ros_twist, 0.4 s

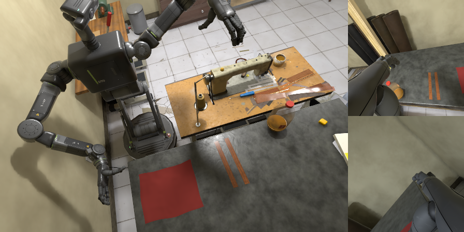R 614 -57 162, 59 81 -1, 81 -59 0, 96, tips 15 -36 107, 21 130 107, 4 130 108, -13 131 104, -30 123 86. L 311 513 552, 21 -22 -95, -89 -45 -9, 96, tips 15 36 106, 21 -130 107, 4 -130 108, -13 -131 105, -31 -125 84. Camera 862 275 1039, -51 1 -86, 25 96 -14

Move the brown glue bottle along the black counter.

right_twist: {linear: {x: -0.001, y: 0.000, z: 0.001}, angular: {x: 0.00, y: 0.00, z: 0.00}}
right_gripper: {position: 0.096}
right_thumb: {thumb_x: 0.000, thumb_y: 0.000, thumb_z: 0.000}
right_index: {index_x: 0.000, index_y: 0.000, index_z: 0.000}
right_middle: {middle_x: 0.000, middle_y: 0.000, middle_z: 0.000}
right_ring: {ring_x: 0.000, ring_y: 0.000, ring_z: 0.000}
right_little: {little_x: 0.000, little_y: 0.000, little_z: 0.000}
left_twist: {linear: {x: 0.012, y: 0.221, z: -0.111}, angular: {x: -0.46, y: -0.20, z: 0.74}}
left_gripper: {position: 0.096}
left_thumb: {thumb_x: 0.000, thumb_y: 0.000, thumb_z: 0.000}
left_index: {index_x: 0.000, index_y: 0.000, index_z: 0.000}
left_middle: {middle_x: 0.000, middle_y: 0.000, middle_z: 0.000}
left_ring: {ring_x: 0.000, ring_y: 0.000, ring_z: 0.000}
left_little: {little_x: 0.000, little_y: 0.000, little_z: 0.000}
